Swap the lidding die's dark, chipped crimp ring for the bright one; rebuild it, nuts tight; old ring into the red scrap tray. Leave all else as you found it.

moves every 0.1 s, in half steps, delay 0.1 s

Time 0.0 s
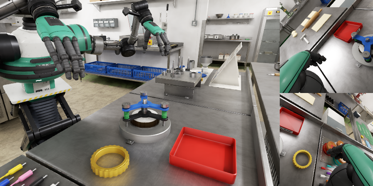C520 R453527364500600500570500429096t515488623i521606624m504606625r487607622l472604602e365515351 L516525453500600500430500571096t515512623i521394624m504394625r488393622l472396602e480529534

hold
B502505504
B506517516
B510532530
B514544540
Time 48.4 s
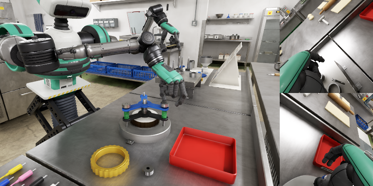C520 R529562391500600500582500442037t515521624i524572625m507572625r490540566l479539559e426519379 L541525493500600500419500558072t515512623i515395624m506456575r490459566l479461560e492529566

R472500451500500500500m500501500
R461502451t492502500
R440502475t489505500
R427502513t488511499
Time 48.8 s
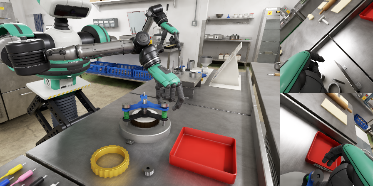C520 R523562384500600500581500442044t518514625i524573625m507573625r490540566l479539559e421520375 L541525493500600500419500558072t515512623i515395624m506456575r490459566l479461560e492529566

R462500547t497504499
R508498560t501501500
R539498566t503499500
R549500566
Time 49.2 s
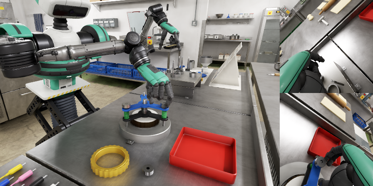C520 R517562390501600500581499441041t514521624i522582626m507573625r490540566l479539559e417520371 L541525491500600500419500558072t515512623i515395624m506456575r490459566l479461560e492529566

R557500523i501490499
R558498466i500498500m500492499
R527498442m500498500
R489500447i500501500
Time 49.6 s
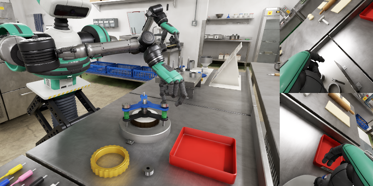C520 R529562392500600500581500442036t515521624i524572625m506573625r490540566l479539559e426519380 L541525493500600500419500558072t515512623i515395624m506456575r490459566l479461560e492529566

R472500451i500501500
R463500450t492501500
R440502473t487506500e450510456
R427502509t488513499
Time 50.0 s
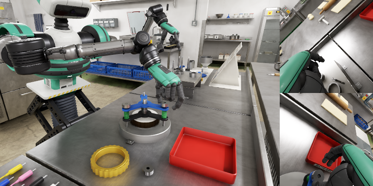C520 R523561384500600500581500442045t520513625i524573625m506573625r490540566l479539559e421519375 L541525493500600500419500558072t515512623i515395624m506456575r490459566l479461560e492529567

R461502545t496506500
R508498561t500501500
R537498566t502499500
R549500564i501493499
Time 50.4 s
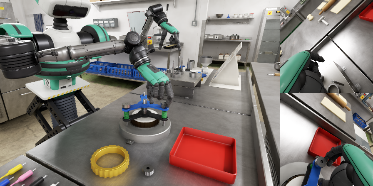C520 R517561390501600500581499441041t513522624i522582626m506573626r490540566l479539559e417520371 L541525491500600500419500558072t515512623i515395624m506456575r490459566l479461560e492529566

R557500521i501490499
R558498466i500497500m501492498
R527498444i501500500m500498499
R491500449i500501500
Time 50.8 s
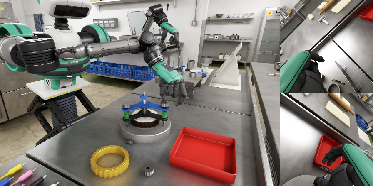C520 R529561391500600500581500442036t515521624i524572625m507572625r490540566l479539559e426519380 L541525493500600500419500558072t515512623i515395624m506456575r490459566l479461560e492529566

R472500451t499500500m500501500
R469502446t492501500
R478502454t487505499
R490502469t486514499
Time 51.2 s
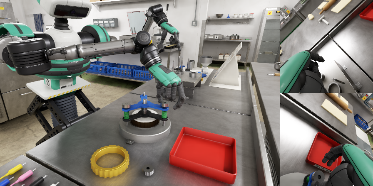C520 R524561384500600500581500442049t521509625i524573625m507573625r490540566l479539559e422520375 L541525493500600500419500558072t515512623i515395624m506456575r490459566l479461560e492529566

Rt494511498
Rt500502500
hold
Rt503498501
